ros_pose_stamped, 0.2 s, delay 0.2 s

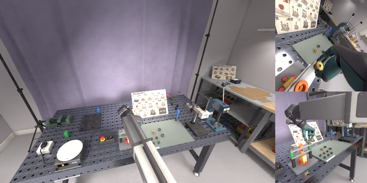R 728 82 1021, -6 -2 -100, 33 -94 0, 23, tips 15 25 122, 25 62 123, 6 64 122, -8 29 64, -17 31 57. Base. Camera 45 162 1720, 88 -11 -47, -12 -99 0
pose: {position: {x: 0.7280, y: 0.0821, z: 1.0211}, orientation: {x: 0.985, y: 0.169, z: -0.031, w: 0.003}}
gripper: {position: 0.0225}
thumb: {thumb_x: 0.0148, thumb_y: 0.0253, thumb_z: 0.1218}
index: {index_x: 0.0247, index_y: 0.0620, index_z: 0.1228}
middle: {middle_x: 0.0063, middle_y: 0.0636, middle_z: 0.1219}
ring: {ring_x: -0.0078, ring_y: 0.0289, ring_z: 0.0641}
little: {little_x: -0.0171, little_y: 0.0312, little_z: 0.0565}
base: {forward: 0.0000, left: 0.0000, turn_left: 0.000}

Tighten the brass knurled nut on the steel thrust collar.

pose: {position: {x: 0.7268, y: 0.0806, z: 1.0218}, orientation: {x: 0.992, y: -0.122, z: -0.038, w: -0.001}}
gripper: {position: 0.0075}
thumb: {thumb_x: 0.0174, thumb_y: 0.0444, thumb_z: 0.1157}
index: {index_x: 0.0228, index_y: 0.0540, index_z: 0.1210}
middle: {middle_x: 0.0058, middle_y: 0.0572, middle_z: 0.1195}
ring: {ring_x: -0.0080, ring_y: 0.0291, ring_z: 0.0627}
little: {little_x: -0.0165, little_y: 0.0308, little_z: 0.0576}
